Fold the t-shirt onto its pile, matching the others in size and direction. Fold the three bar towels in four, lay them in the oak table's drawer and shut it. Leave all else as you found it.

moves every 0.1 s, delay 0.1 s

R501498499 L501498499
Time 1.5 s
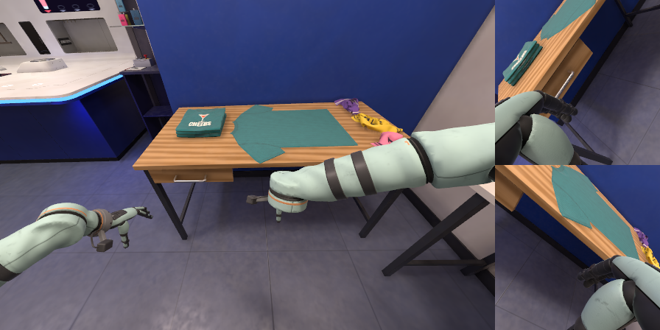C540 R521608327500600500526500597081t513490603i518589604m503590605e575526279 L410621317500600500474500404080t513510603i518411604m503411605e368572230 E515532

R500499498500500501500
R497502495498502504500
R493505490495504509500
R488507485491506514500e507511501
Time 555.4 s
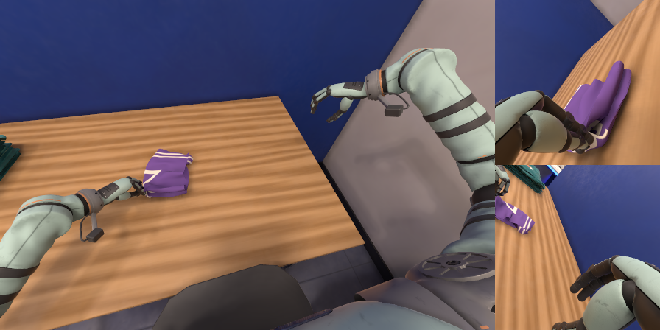C553 R555572348479597512415476546038t513514605i518565605m503565605e621565278 L423620308516594530455534418000t511459604i518460605m503460605e386599207 E485545

L502497502t502503500i500499500m500498500
L501497502t502509500i500494500m501494500
L501498502t501505501i499499500m500498501
L501498502t501509500i500494500m500492500
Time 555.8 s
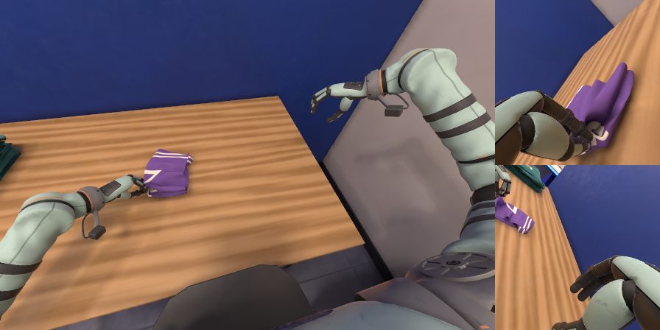C553 R555572348479597512415476546038t513514605i518565605m503565605e621565278 L423620310516594530455534417000t512465604i518455605m503456605e386599209 E485545

L500497500t501503500i499498500m500497500
L495496491499500500500t500508500i500492500m500492500
L490496482497500501500t500502500i499498500m500498500
L490494482496499502500t500507500i500493500m500493500
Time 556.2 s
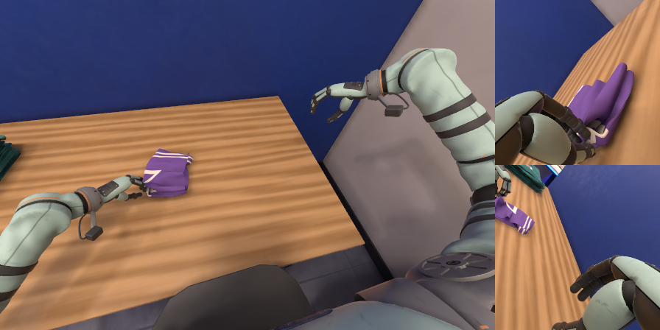C553 R555572348479597512415476546038t513514605i518565605m503565605e621565278 L421619306515595528455532417009t513472604i518450605m503449605e384596206 E485545

L493491486495498502500t500502500i500498500m500498500
L497485491494496503500t500507500i500493500m500493500
L500479496493494504500t500502500i500498500m500498500
L503477498494494503500t500507500i500493500m500493500
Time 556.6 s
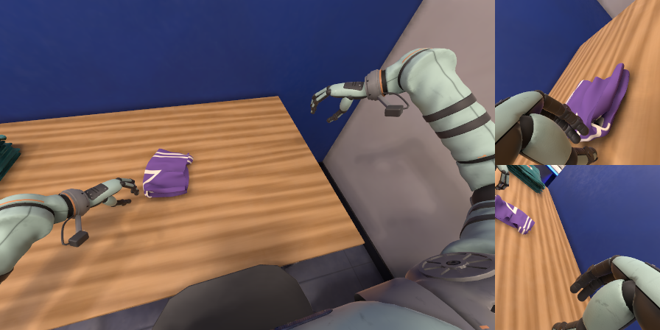C553 R555572348479597512415476546038t513514605i518565605m503565605e621565278 L419613302509597521459523412019t512476604i518445605m503444605e379590206 E485545

L504479499495495502500t500511500i500490500m500490500
L502487499t500510500i500490500
hold
L500498498500500500500
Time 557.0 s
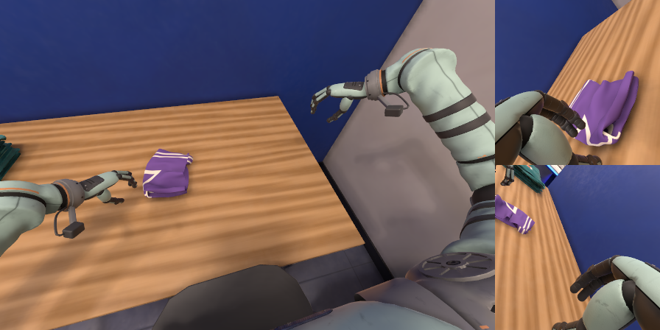C553 R555572348479597512415476546038t513514605i518565605m503565605e621565278 L420607302507598516463518409038t512486604i518435605m503435605e377586210 E485545

L500498499
hold
hold
Le494488501
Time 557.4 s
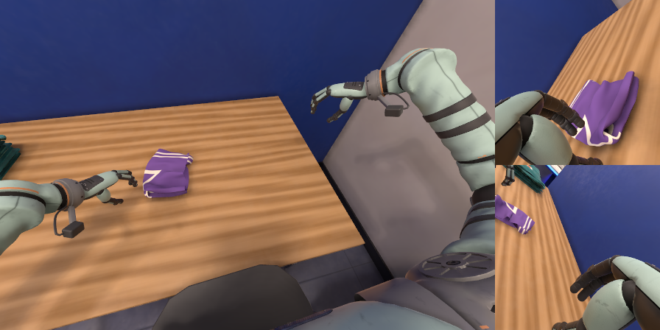C553 R555572348479597512415476546038t513514605i518565605m503565605e621565278 L420607302507598516463518409040t512487604i518434605m503434605e377586210 E485545

Le486473502
Le484466503
Le486466503
hold
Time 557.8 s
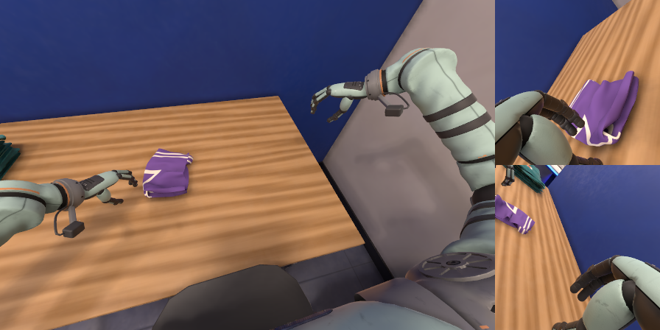C553 R555572348479597512415476546038t513514605i518565605m503565605e621564278 L420607302506598516463518409040t512487604i518434605m503434605e371572211 E485545

Le498493502
hold
hold
hold
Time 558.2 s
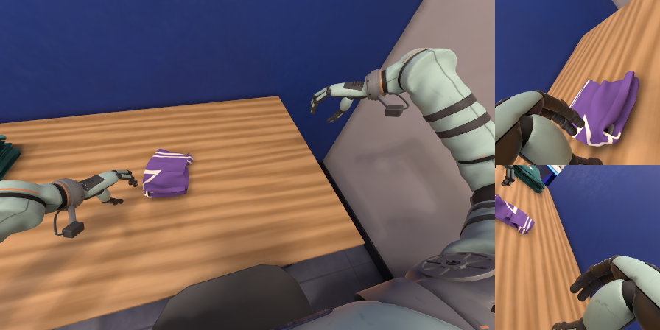C553 R555572348479597512415476546038t513514605i518565605m503565605e621564278 L420607302506598516463518409040t512487604i518434605m503434605e370571211 E485545

L505500501499496500500
L510500504497491500500t500503500i500498500m500498500
L514500507496488500500i500497500m500497500
L516501509496486501500i500498500m500498500
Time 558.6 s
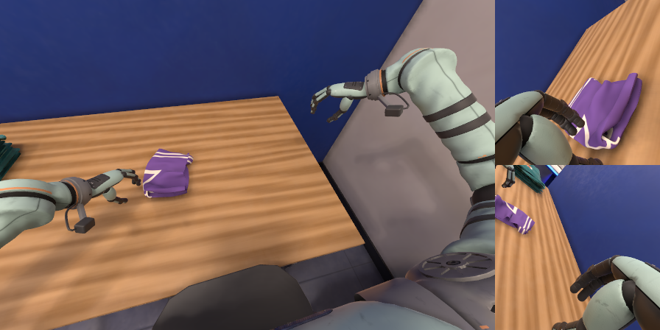C553 R555572348479597512415476546038t513514605i518565605m503565605e621564278 L424608304505599513474514405043t512488604i518433605m503433605e372575217 E485545

L517501509496484501500t500504500i500496500m500496500
L518500509496483501500t500502500i500498500m500498500
L517500509496484501500t500505500i500495500m500495500
L516500508496485501500
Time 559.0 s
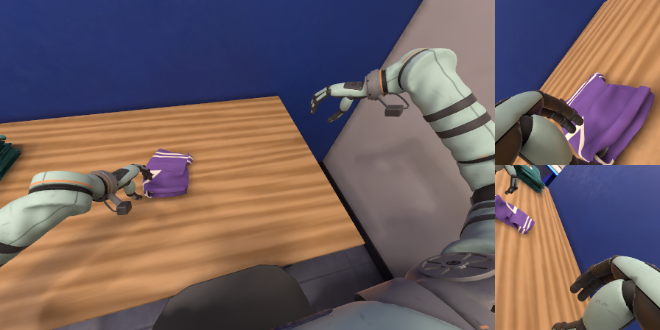C553 R555572348479597512415476546038t513514605i518565605m503565605e621564278 L431609308501600507498507400049t512491604i518430605m503430605e378582231 E485545

L514500507497487500500
L511499506498490500500
L506499502499494501500
hold
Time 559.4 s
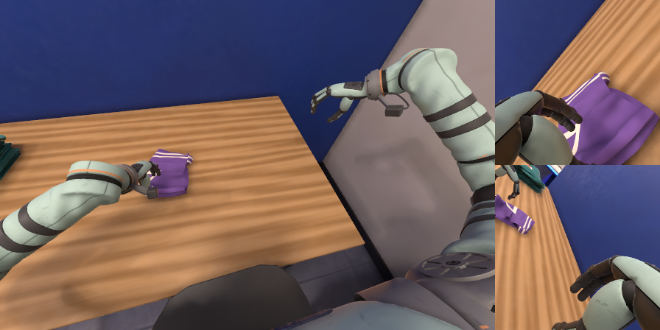C553 R555572348479597512415476546038t513514605i518565605m503565605e621564278 L436609311499600504513504401055t512494604i518427605m503427605e383584240 E485545

hold
L500499499
L500500499
L500504499
L500510499501499500500t501499500i500501500m500501500
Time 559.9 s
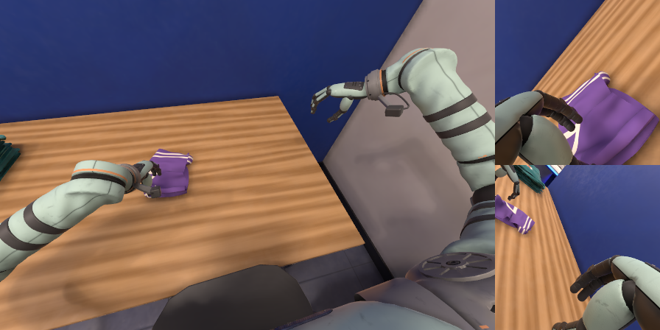C553 R555572348479597512415476546038t513514605i518565605m503565605e621564278 L436610311499600504513504401055t512494604i518427605m503427605e383585240 E485545

L501514500501498500500
L501516500501498500500t500498500i500502500m500502500
L501517500502498500500t500495500i500503500
L501517500502498500500t500499500i500502500
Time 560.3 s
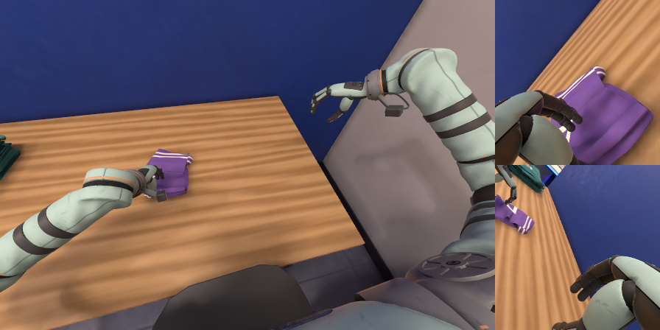C553 R555572348479597512415476546038t513514605i518565605m503565605e621564278 L437617311499600505516505401052t513493604i518428605m503428605e386589237 E485545

L501515500501498500500t500495500i500502500m500502500
L500511500501499500500t500501500i500499500m500501500
L500507499501499500500i500499500
L500503499t500499500i500502500m500502500
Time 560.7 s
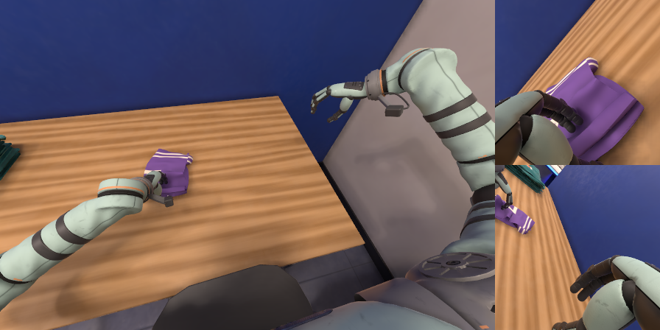C553 R555572348479597512415476546038t513514605i518565605m503565605e621564278 L437623312499600506518507402048t513490604i518430605m503430605e387593236 E485545

L500500500t500495500i500504500
L499500501t501487498i500509499m500504499
Lt502478497i500513499m500506499
Lt500501500i500499500m501500500
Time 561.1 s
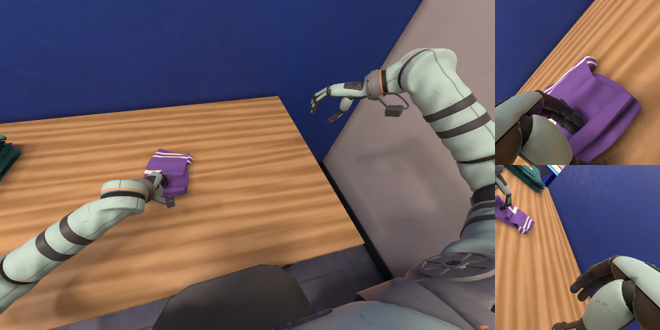C553 R555572348479597512415476546038t513514605i518565605m503565605e621565278 L437624312499600506519507402039t513485604i518435605m503432605e387593236 E485545

Li500494500
Li500491501m500497501
Lt500509500i500493500
Lt500507500i500498500
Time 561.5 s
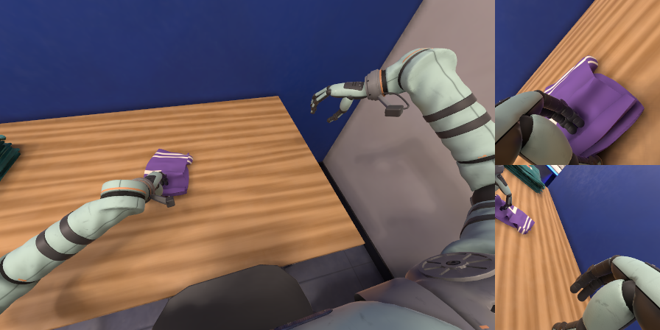C553 R555572348479597512415476546038t513514605i518565605m503565605e621564278 L437624312499600507519507402041t513486604i518431605m504432605e387593236 E485545

Lt500506501i500501500
Lt500505501
Lm500499500
Lt500501500i500502500m500502500
Lt500498500m500501500
L499501500t501490499i500506499m500504499
Lt501482497i500511499m500506499
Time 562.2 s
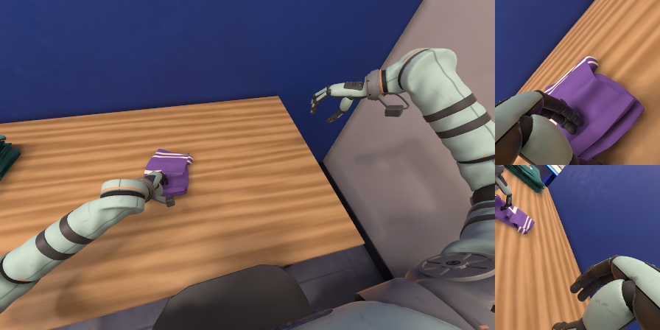C553 R555572348479597512415476546038t513514605i518565605m503565605e621565278 L437624313499600507519507402043t513489605i518433605m503433605e387593236 E485545

L499501501t502476495i500514498m500508498
L499500502t502477494i499514497m500509498
L499499501t502481493i499515496m500510498
L499499500t501488496m500508499
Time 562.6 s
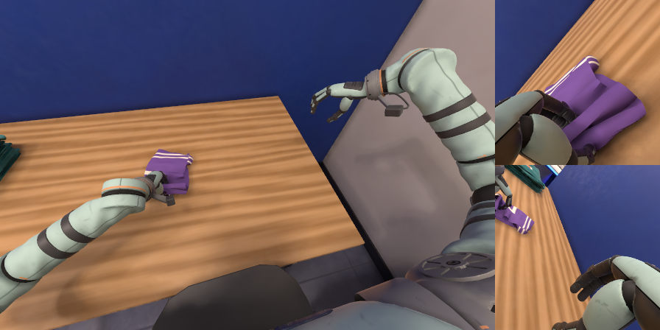C553 R555572348479597512415476546038t513514605i518565605m503565605e621564278 L437624313499600507519507402009t514466600i517447603m503442603e388593237 E485545

L499499500i500509498m500507500
L499499500t500495499
L499499501m500504499
Lt500494499i500509498m500505499
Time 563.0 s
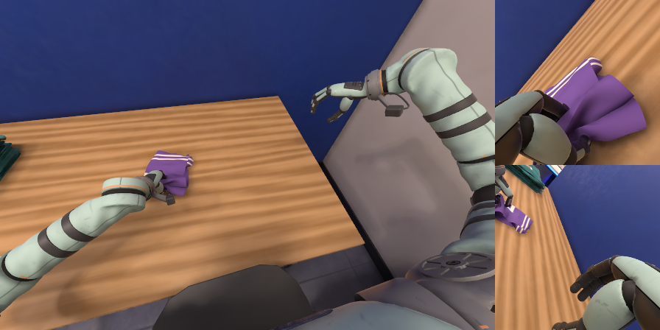C553 R555572348479597512415476546038t513514605i518565605m503565605e621564278 L437624314499600507519507402001t515462599i517449603m503448604e388592237 E485545

L499500501
L499500501t500489496i500512496m501507499
L499500501t500487495i499514495m501508498
L499500502t500486494
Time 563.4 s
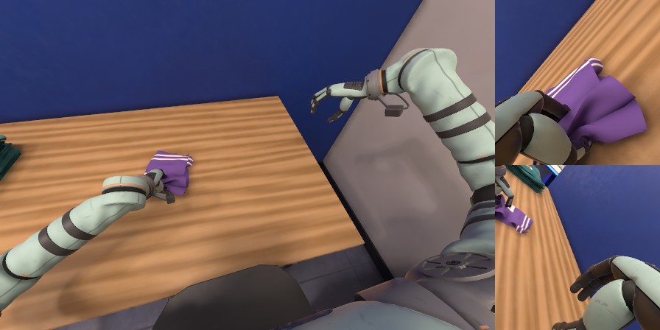C553 R555572348479597512415476546038t513514605i518565605m503565605e621565278 L437624315499600507519507402000t515462600i518450604m504449604e388592238 E485545

L499500503i499515494m500508497
Lt501485493
Li500516493m500508496
hold
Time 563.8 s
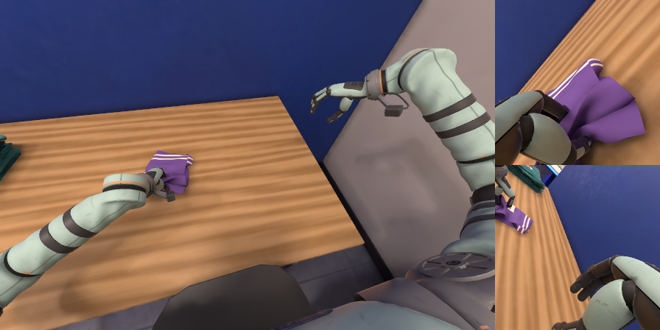C553 R555572348479597512415476546038t513514605i518565605m503565605e621565278 L437624316499600507519507402000t515462601i517449605m503450605e388592238 E485545

hold
hold
hold
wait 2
L499496500
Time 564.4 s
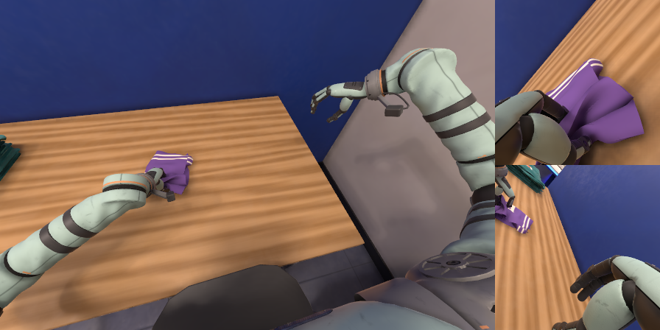C553 R555572348479597512415476546038t513514605i518565605m503565605e621565278 L437624316499600507518507402000t514462601i515449605m503450605e388592238 E485545

L499490500
L499485500
L500482499
L500481499
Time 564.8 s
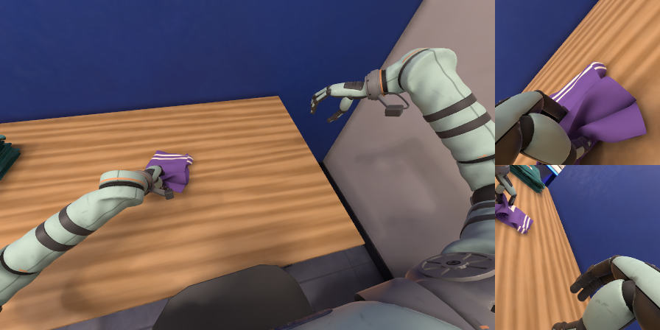C553 R555572348479597512415476546038t513514605i518565605m503565605e621564278 L437619316499600507519507402000t514462601i515449605m503451604e388590240 E485545

L499481499
L499483499
L499486500
L500492500
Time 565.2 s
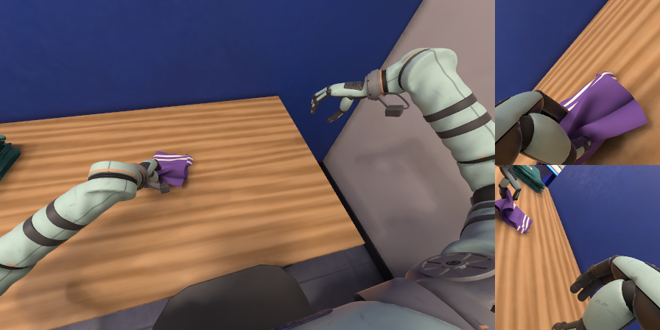C553 R555572348479597512415476546038t513514605i518565605m503565605e621564278 L436612316499600507519507402000t514462601i515449605m503451604e387588242 E485545

L500497499
hold
hold
hold
L499491500500501500500
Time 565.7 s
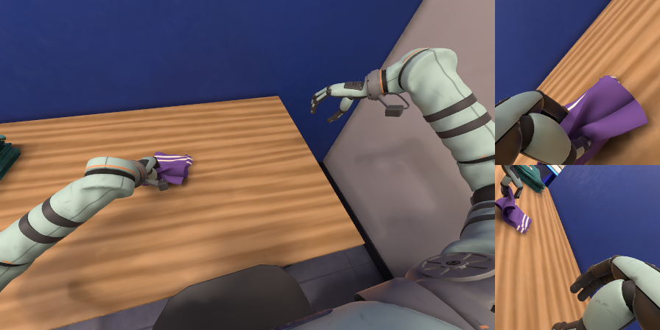C553 R555572348479597512415476546038t513514605i518565605m503565605e621564278 L436611316499600507519507402000t514462601i515449605m503451604e387588242 E485545

L499484501
L499479501500501500500
L499477502500502500500
L498474504500502500500
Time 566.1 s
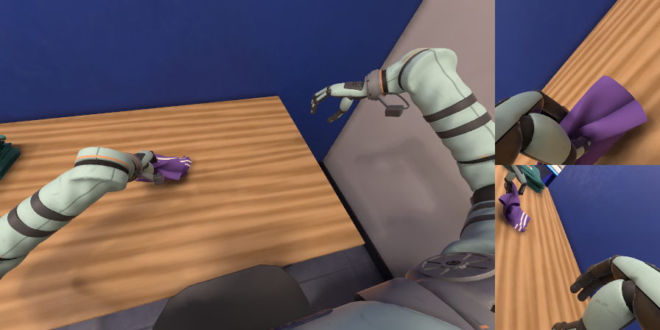C553 R555572348479597512415476546038t513514605i518565605m503565605e621564278 L436603317499600507516507402000t514462601i515449605m503451604e386583245 E485545

L497472505500502500500
L497471506501502500500
L497470507501503500500t501485493
L495468509501505500500
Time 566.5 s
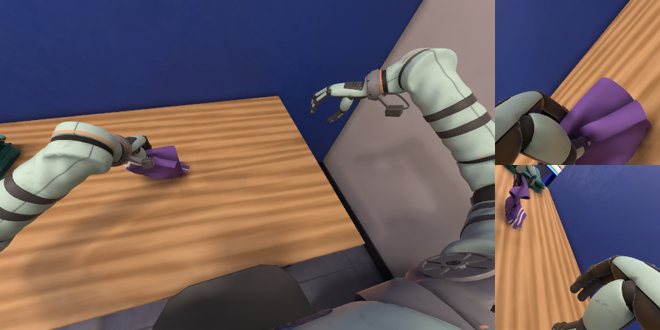C553 R555572348479597512415476546038t513514605i518565605m503565605e621564278 L435591320499600507513507401000t514462601i515449605m503451604e384576250 E485545

L494468511501507500500
L494468512501507500500
L495470511501507500500
L496473508501508500500
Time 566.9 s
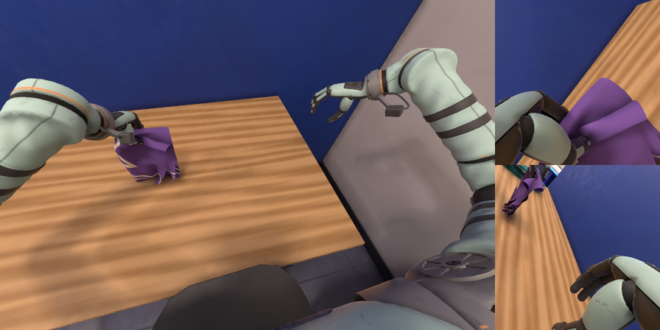C553 R555572348479597512415476546038t513514605i518565605m503565605e621564278 L433578326499600508502508400000t515462601i515449605m503451604e384568254 E485545

L497477504501509499500
L497480501501510499500
L497483500501510500500
L498485500502509500500
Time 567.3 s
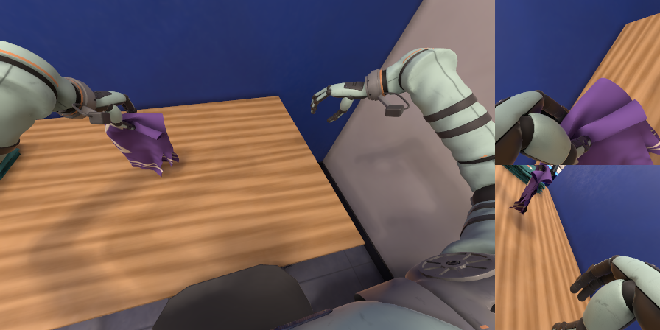C553 R555572348479597512415476546038t513514605i518565605m503565605e621564278 L432569328501600509487509401000t515462601i515449605m503451604e383564255 E485545

L499487500501508500500
L500490499501507500500
L499493499501506500500
L499496499
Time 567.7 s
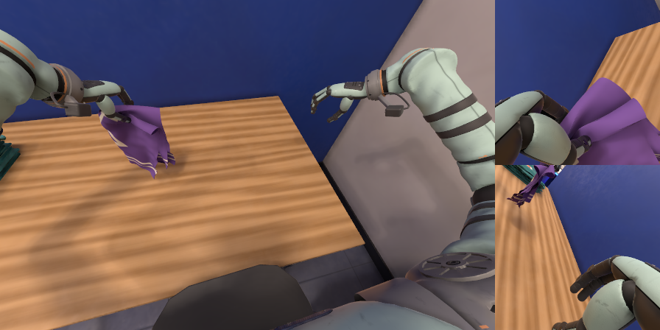C553 R555572348479597512415476546038t513514605i518565605m503565605e621564278 L432565328502599511476511403000t515462601i515449605m503451604e383563255 E485545

hold
hold
hold
hold
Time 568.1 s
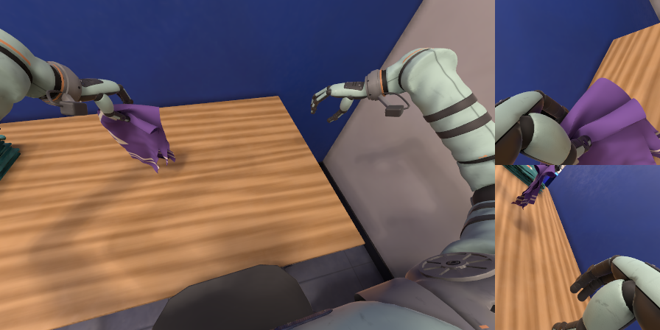C553 R555572348479597512415476546038t513514605i518565605m503565605e621564278 L432565328502599511476511404000t515462601i515449605m503451604e383563255 E485545

hold
L499498498500501500500
hold
hold
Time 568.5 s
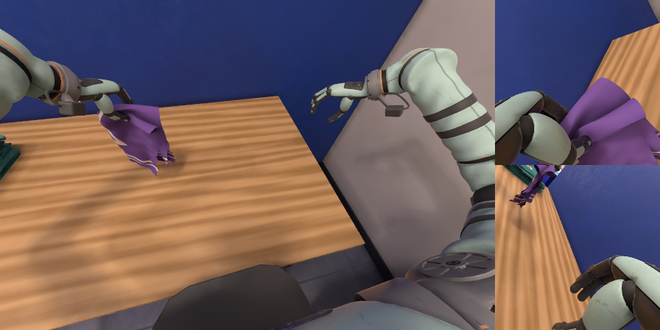C553 R555572348479597512415476546038t513514605i518565605m503565605e621564278 L432565328502599510475511404000t515462601i515449605m503451604e383563255 E485545

L500499499
hold
hold
hold
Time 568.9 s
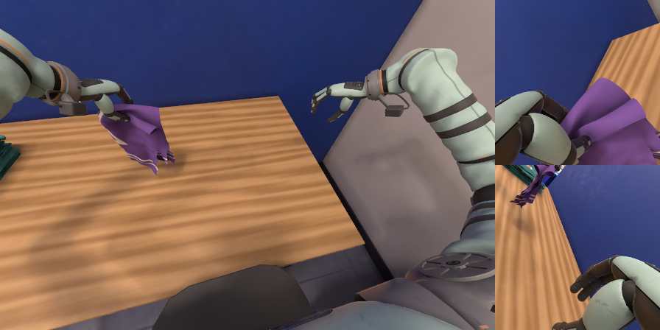C553 R555572348479597512415476546038t513514605i518565605m503565605e621564278 L432565328502599510475511404000t515462601i515449605m503451604e383563255 E485545

hold
hold
hold
hold
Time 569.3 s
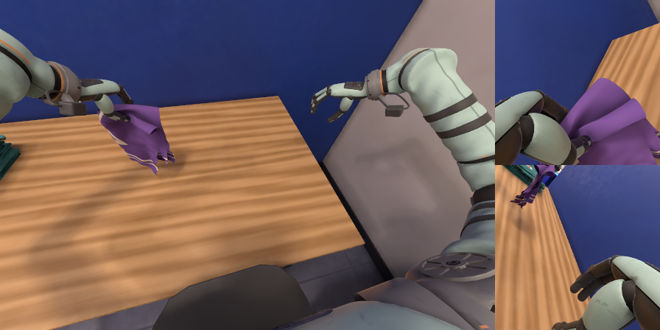C553 R555572348479597512415476546038t513514605i518565605m503565605e621564278 L432565328502599510475511404000t515462601i515449605m503451604e383563255 E485545

hold
hold
hold
hold
